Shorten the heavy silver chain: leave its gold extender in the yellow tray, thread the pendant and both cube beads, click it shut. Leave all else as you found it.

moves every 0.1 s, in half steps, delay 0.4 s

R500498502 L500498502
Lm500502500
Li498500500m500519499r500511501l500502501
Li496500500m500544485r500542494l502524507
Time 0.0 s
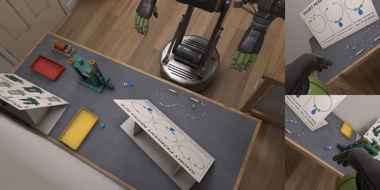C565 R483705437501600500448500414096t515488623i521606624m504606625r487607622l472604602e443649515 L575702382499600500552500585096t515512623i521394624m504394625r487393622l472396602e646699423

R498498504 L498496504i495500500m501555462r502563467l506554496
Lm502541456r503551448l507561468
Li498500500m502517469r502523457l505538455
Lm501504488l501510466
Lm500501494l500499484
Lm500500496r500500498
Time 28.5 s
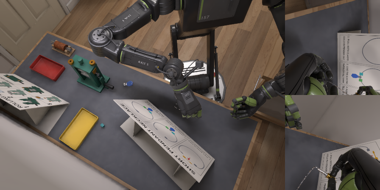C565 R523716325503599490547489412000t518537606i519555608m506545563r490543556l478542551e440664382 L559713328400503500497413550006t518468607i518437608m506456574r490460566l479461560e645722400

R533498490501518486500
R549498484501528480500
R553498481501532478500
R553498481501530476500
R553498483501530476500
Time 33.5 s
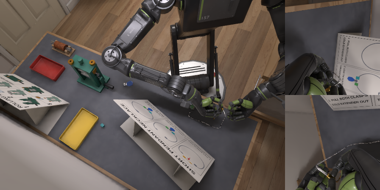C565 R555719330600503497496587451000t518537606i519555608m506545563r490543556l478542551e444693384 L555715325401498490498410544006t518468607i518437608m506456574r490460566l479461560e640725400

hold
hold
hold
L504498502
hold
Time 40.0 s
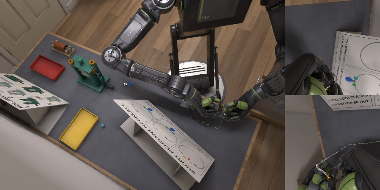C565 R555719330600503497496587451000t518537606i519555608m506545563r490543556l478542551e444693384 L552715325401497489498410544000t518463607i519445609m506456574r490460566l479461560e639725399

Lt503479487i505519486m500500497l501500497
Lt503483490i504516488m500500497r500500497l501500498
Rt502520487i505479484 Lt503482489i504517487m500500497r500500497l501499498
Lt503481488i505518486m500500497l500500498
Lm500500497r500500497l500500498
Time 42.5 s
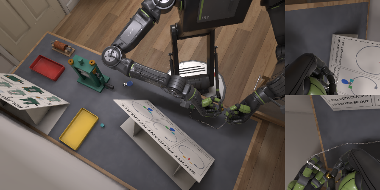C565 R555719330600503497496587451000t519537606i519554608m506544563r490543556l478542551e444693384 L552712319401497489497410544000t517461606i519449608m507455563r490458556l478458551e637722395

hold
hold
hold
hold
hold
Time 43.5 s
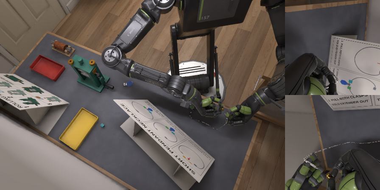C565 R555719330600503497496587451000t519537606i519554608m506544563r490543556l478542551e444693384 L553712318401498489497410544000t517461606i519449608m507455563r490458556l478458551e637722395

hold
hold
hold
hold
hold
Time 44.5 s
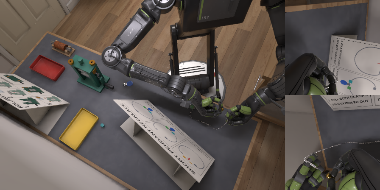C565 R555719330600503497496587451000t519537606i519554608m506544563r490543556l478542551e444693384 L553712318401498489497410544000t517461606i519449608m507455563r490458556l478458551e637722395

hold
hold
hold
hold
Rt500519487i505479483
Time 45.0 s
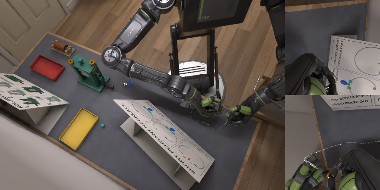C565 R555719330600503497496587451000t519537606i519554608m506544563r490543556l478542551e444693384 L553712318401498489497410544000t517461606i519449608m507455563r490458556l478458551e637722395

hold
hold
hold
hold
hold
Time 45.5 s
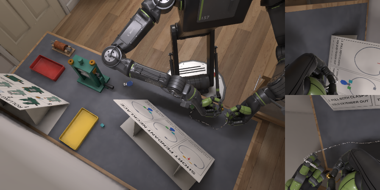C565 R555719330600503497496587451000t518537606i519554608m506544563r490543556l478542551e444693384 L553712318401498489497410544000t517461606i519449608m507455563r490458556l478458551e637722395

hold
hold
hold
hold
hold
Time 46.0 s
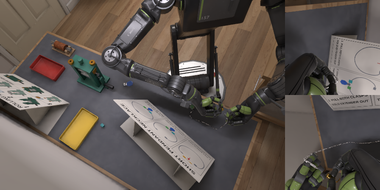C565 R555719330600503497496587451000t518537606i519554608m506544563r490543556l478542551e444693384 L553712318401498489497410544000t517461606i519449608m507455563r490458556l478458551e637722395

hold
hold
hold
hold
hold
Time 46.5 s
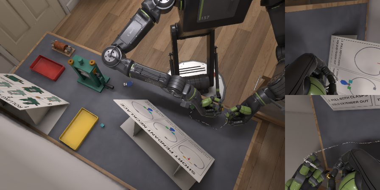C565 R555719330600503497496587451000t518537606i519554608m506544563r490543556l478542551e444693384 L553712318401498489497410544000t517461606i519449608m507455563r490458556l478458551e637722395

hold
hold
hold
hold
hold
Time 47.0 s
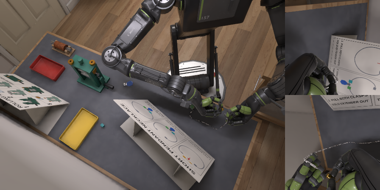C565 R555719330600503497496587451000t518537606i519554608m506544563r490543556l478542551e444693384 L553712318401498489497410544000t517461606i519449608m507455563r490458556l478458551e637722395

hold
hold
hold
hold
hold
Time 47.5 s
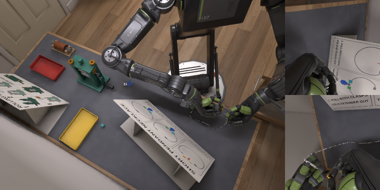C565 R555719330600503497496587451000t518537606i519554608m506544563r490543556l478542551e444693384 L553712318401498489497410544000t517461606i519449608m507455563r490458556l478458551e637722395

hold
hold
hold
hold
hold
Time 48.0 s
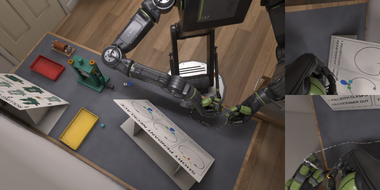C565 R555719330600503497496587451000t518537606i519554608m506544563r490543556l478542551e444693384 L553712318401498489497410544000t517461606i519449608m507455563r490458556l478458551e637722395

hold
hold
hold
hold
hold
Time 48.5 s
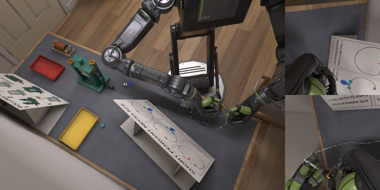C565 R555719330600503497496587451000t518537606i519554608m506544563r490543556l478542551e444693384 L553712318401498489497410544000t517461606i519449608m507455563r490458556l478458551e637722395

hold
hold
hold
hold
hold
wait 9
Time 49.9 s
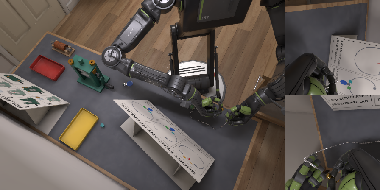C565 R555719330600503497496587451000t518537606i519554608m506544563r490543556l478542551e444693384 L553712318401498489497410544000t517461606i519449608m507455563r490458556l478458551e637722395

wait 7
R482484503 L500504504494502500500
R460470504498500502500 L500512508486502497500
R441460511496502508500 L499518512478502497500
R433456519495502514500 L499520514476502497500
R425452528493502522500 L501520514476504499500e511514525
R416448534489502527500 L501520512474504499500
R410446536488504531500 L501520512474502497500
R410448536488504531500 L499522512476502497500
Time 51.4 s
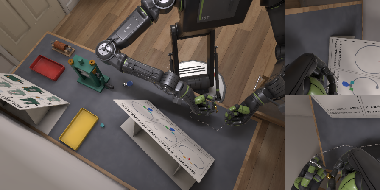C565 R544712332600508495490585449000t518537606i519554608m506544563r490543556l478542551e436686391 L552716320400498491497417555000t517461606i519449608m507455563r490458556l478458551e638725399

R410450536488504531500 L501522512476504497500
R410454536490504532500 L501520512476504497500
R408460535492504532500 L502514510482502499500
R404466535492504532500 L502510508488500499500
R402474535492504532500 L502504504494500500500
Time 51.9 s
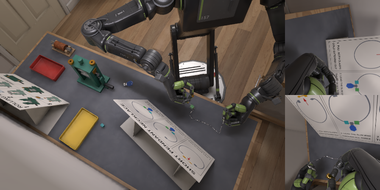C565 R519700341593534489466574441000t518537606i519554608m506544563r490543556l478542551e425672409 L552722323400499495497432573000t517461606i519449608m507455563r490458556l478458551e639729405

R402480533494504532500
R402488531496504532500e496484582
R400496531499506530500
R400504531499506530500
R400508529501506530500
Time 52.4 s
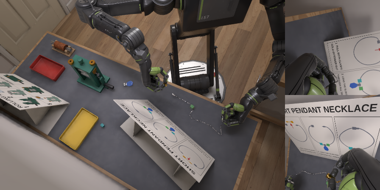C565 R493693350579558482445557439000t518537606i519554608m506544563r490543556l478542551e421663432 L552724324400499496497440580000t517461606i519449608m507455563r490458556l478458551e640730408

R401514521503506528500
R401518513505508528500e508492538
R402522503507508528500
R402524493507510528500
R405528485509510528500
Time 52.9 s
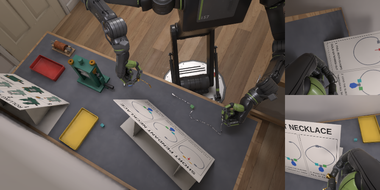C565 R465695357560577478428539442000t518537606i519554608m506544563r490543556l478542551e423659451 L552724324400499496497439580000t517461606i519449608m507455563r490458556l478458551e640730408

R407530475511510529500 L502500502498500500500
R412532466513512527500
R414534458513512525500
R416536452513512525500
R418536448513512525500
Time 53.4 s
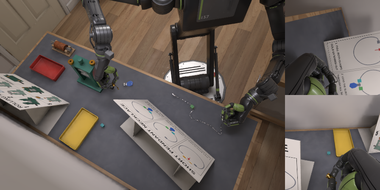C565 R437703354537591481416524451000t518537606i519554608m506544563r490543556l478542551e423657451 L552724324400499496497440580000t517461606i519449608m507455563r490458556l478458551e640730409

R421536446515514523500
R423536446515514523500
R430532450511512523500
R440526459509510520500
R457518470507506514500
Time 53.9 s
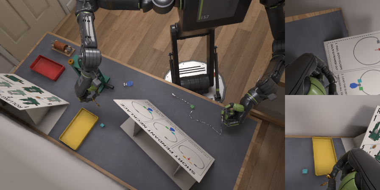C565 R413714342515598491408511464000t518537606i519554608m506544563r490543556l478542551e421662432 L552724324400499496497440580000t517461606i519449608m507455563r490458556l478458551e640730409

R475512481504504508500
R488504491
R498498498500502504500
hold
hold
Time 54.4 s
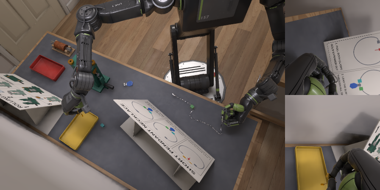C565 R398721333501600500404501471000t518537606i519554608m506544563r490543556l478542551e422669417 L552724324400499496497440580000t517461606i519449608m507455563r490458556l478458551e640730409

hold
hold
hold
hold
hold
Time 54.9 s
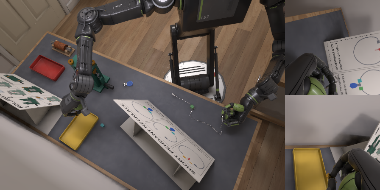C565 R397721332500600500404500472000t518537606i519554608m506544563r490543556l478542551e422670417 L552724324400499496497440580000t517461606i519449608m507455563r490458556l478458551e640730409

hold
hold
hold
hold
Rt500519488i505479482
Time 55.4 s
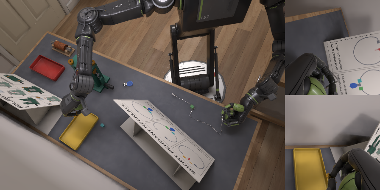C565 R397721332500600500404500472000t518537606i519554608m506544563r490543556l478542551e422670417 L552724324400499496497440580000t517461606i519449608m507455563r490458556l478458551e640730409

hold
hold
hold
hold
hold
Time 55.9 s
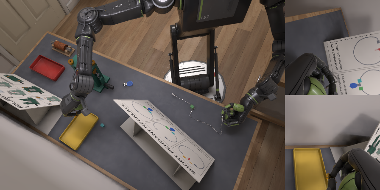C565 R397721332500600500404500472000t518537606i519554608m506544563r490543556l478542551e422670417 L552724324400499496497440580000t517461606i519449608m507455563r490458556l478458551e640730409

hold
hold
hold
hold
hold
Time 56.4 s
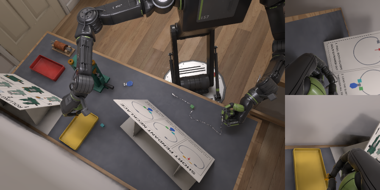C565 R397721332500600500404500472000t518537606i519554609m506544563r490543556l478542551e422670417 L552724324400499496497440580000t517461606i519449608m507455563r490458556l478458551e640730409

hold
hold
hold
hold
hold
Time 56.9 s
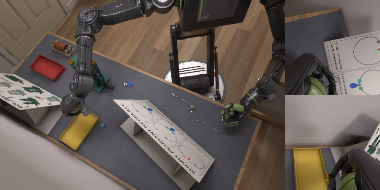C565 R397721332500600500404500472000t518537606i519555609m506544563r490543556l478542551e422670417 L552724324400499496497440580000t517461606i519449608m507455563r490458556l478458551e640730409

hold
hold
hold
hold
hold
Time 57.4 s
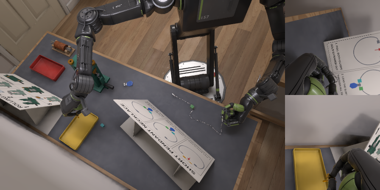C565 R397721332500600500404500472000t518537606i519555609m506544563r490543556l478542551e422670417 L552724324400499496497440580000t517461606i519449608m507455563r490458556l478458551e640730409

hold
hold
hold
hold
hold
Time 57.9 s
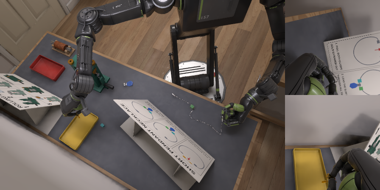C565 R397721332500600500404500472000t517537606i519555609m506544563r490543556l478542551e422670417 L552724324400499496497440580000t517461606i519449608m507455563r490458556l478458551e640730409

hold
hold
hold
hold
hold
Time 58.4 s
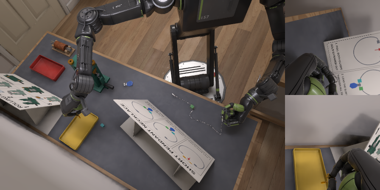C565 R397721332500600500404500472000t517537606i519555609m506544563r490543556l478542551e422670417 L552724324400499496497440580000t517461606i519449608m507455563r490458556l478458551e640730409

Rt502519489
hold
hold
hold
hold
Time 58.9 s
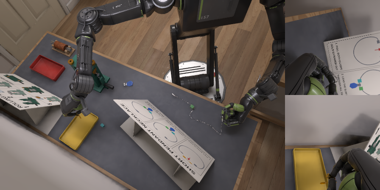C565 R397721332500600500404500472000t518537606i519554609m506544563r490543556l478542551e422670417 L552724324400499496497440580000t517461606i519449608m507455563r490458556l478458551e640730409

hold
hold
hold
hold
hold
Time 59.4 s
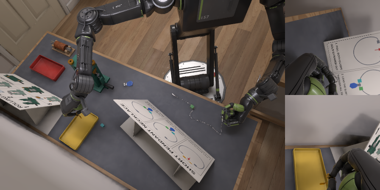C565 R397721332500600500404500472000t518537606i519554609m506544563r490543556l478542551e422670417 L552724324400499496497440580000t517461606i519449608m507455563r490458556l478458551e640730409

hold
hold
hold
hold
hold
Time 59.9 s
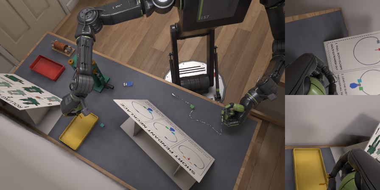C565 R397721332500600500404500472000t518537606i519554609m506544563r490543556l478542551e422670417 L552724324400499496497440580000t517461606i519449608m507455563r490458556l478458551e640730409

hold
hold
hold
hold
hold
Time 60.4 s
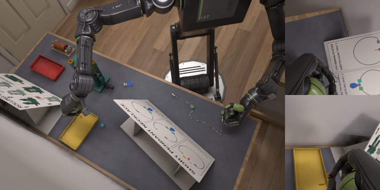C565 R397721332500600500404500472000t518537606i519554609m506544563r490543556l478542551e422670417 L552724324400499496497440580000t517461606i519449608m507455563r490458556l478458551e640730409

hold
hold
hold
hold
hold
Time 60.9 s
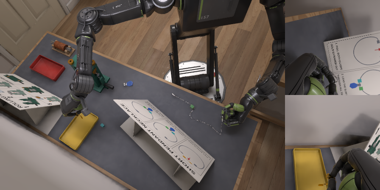C565 R397721332500600500404500472000t518537606i519554609m506544563r490543556l478542551e422670417 L552724324400499496497440580000t517461606i519449608m507455563r490458556l478458551e640730409

R498516502
R492532500
R490536498
R492530496
R494524496
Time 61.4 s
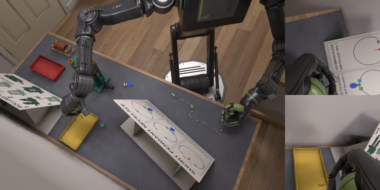C565 R397723332500600500404500472000t518537606i519554609m506544563r490543556l478542551e422670416 L552724324400499496497440580000t517461606i519449608m507455563r490458556l478458551e640730409

R496520496
R496518496
R496518494
R494516494
R494516494
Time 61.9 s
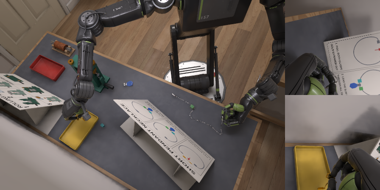C565 R394731330500600500404500472000t518537606i519554609m506544563r490543556l478542551e423673414 L552724324400499496497440580000t517461606i519449608m507455563r490458556l478458551e640730409

R494516494
R496518494
R494520492
R491520490
R489520489
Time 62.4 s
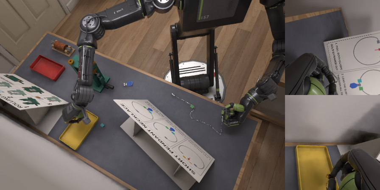C565 R392737328500600500404500472000t518537606i519554609m506544563r490543556l478542551e424675411 L552724324400499496497440580000t517461606i519449608m507455563r490458556l478458551e640730409

R489522487
R489522487
R489522485
R489526485
R491530488
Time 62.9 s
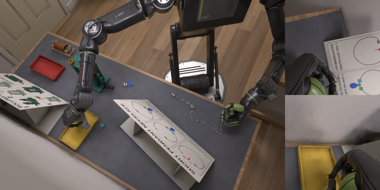C565 R389743325500600500404500472000t518537606i519554609m506544563r490543556l478542551e426679407 L552724324400499496497440580000t517461606i519449608m507455563r490458556l478458551e640730409

R494530492e513512479
R498526496
R498522500 L502496502
R502522504
R502512504
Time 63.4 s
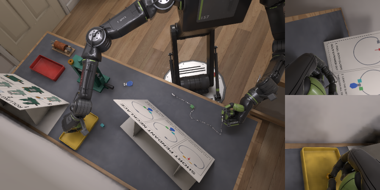C565 R386753321500600500404500472000t518537606i519554609m506544563r490543556l478542551e430683400 L552725324400499496497440580000t517461606i519449608m507455563r490458556l478458551e640731409

R504506504500498500500
R502506502
hold
hold
hold
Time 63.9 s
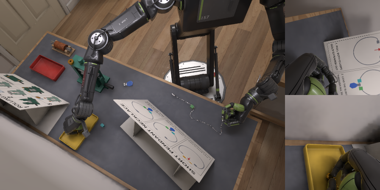C565 R386755321500600499404499472000t518537606i519554608m506544563r490543556l478542551e431685399 L552724324400499496497440580000t517461606i519449608m507455563r490458556l478458551e640731409

R504502504
R504498504
R504496504
hold
hold
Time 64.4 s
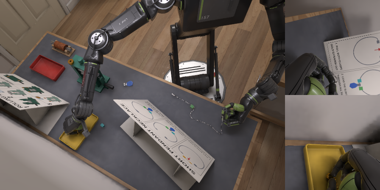C565 R386755321500600499404499472000t517537606i519554608m506544563r490543556l478542551e431685399 L552724324400499496497440580000t517461606i519449608m507455563r490458556l478458551e640731408

hold
Rt502511495i503487491
Rt500501499i500498499
Rt500498500i500502500
Rt500496500i500504500
Rt500496500i500505500
